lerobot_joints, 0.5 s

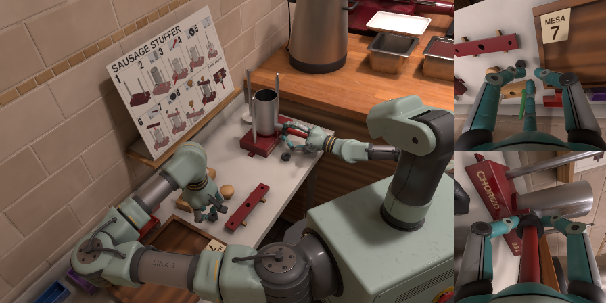R joints 47 43 -71 89 97 19 -3, 667 -150 72, 84 55 0, 37 -57 73, 41, tips 0 -29 146, 25 14 146, -25 14 146. L joints 78 60 -70 129 125 -116 68, 409 258 124, 13 -8 -99, -77 62 -15, 17, tips 0 17 146, 14 -9 146, -14 -8 146. Torso joints 361. Base. Camera -218 365 921, 70 -22 -68, -38 -92 -10
{"right_j1.pos": 46.8, "right_j2.pos": 43.4, "right_j3.pos": -70.6, "right_j4.pos": 89.4, "right_j5.pos": 97.2, "right_j6.pos": 18.7, "right_j7.pos": -3.2, "right_grip.pos": 29, "right_thumb_x.pos": 0.0, "right_thumb_y.pos": -28.9, "right_thumb_z.pos": 145.8, "right_index_x.pos": 24.6, "right_index_y.pos": 13.7, "right_index_z.pos": 145.6, "right_middle_x.pos": -25.1, "right_middle_y.pos": 14.5, "right_middle_z.pos": 145.8, "left_j1.pos": 78.4, "left_j2.pos": 59.6, "left_j3.pos": -69.7, "left_j4.pos": 128.9, "left_j5.pos": 125.5, "left_j6.pos": -116.3, "left_j7.pos": 67.8, "left_grip.pos": 12, "left_thumb_x.pos": 0.0, "left_thumb_y.pos": 16.6, "left_thumb_z.pos": 146.5, "left_index_x.pos": 14.1, "left_index_y.pos": -8.5, "left_index_z.pos": 146.2, "left_middle_x.pos": -14.0, "left_middle_y.pos": -8.5, "left_middle_z.pos": 146.4, "t1.pos": 360.6, "forward.pos": 0.0, "left.pos": 0.0, "turn_left.pos": 0.0}

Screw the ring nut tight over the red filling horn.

{"right_j1.pos": 41.7, "right_j2.pos": 41.5, "right_j3.pos": -61.7, "right_j4.pos": 89.4, "right_j5.pos": 100.3, "right_j6.pos": 12.7, "right_j7.pos": 60.9, "right_grip.pos": 19, "right_thumb_x.pos": 0.0, "right_thumb_y.pos": -11.0, "right_thumb_z.pos": 138.4, "right_index_x.pos": 3.8, "right_index_y.pos": 2.7, "right_index_z.pos": 135.0, "right_middle_x.pos": -3.4, "right_middle_y.pos": 1.3, "right_middle_z.pos": 135.1, "left_j1.pos": 78.3, "left_j2.pos": 59.7, "left_j3.pos": -69.7, "left_j4.pos": 128.9, "left_j5.pos": 125.4, "left_j6.pos": -116.3, "left_j7.pos": 67.7, "left_grip.pos": 12, "left_thumb_x.pos": 0.0, "left_thumb_y.pos": 15.8, "left_thumb_z.pos": 146.5, "left_index_x.pos": 13.8, "left_index_y.pos": -8.2, "left_index_z.pos": 146.5, "left_middle_x.pos": -13.7, "left_middle_y.pos": -8.1, "left_middle_z.pos": 146.7, "t1.pos": 360.9, "forward.pos": 0.0, "left.pos": 0.0, "turn_left.pos": 0.0}
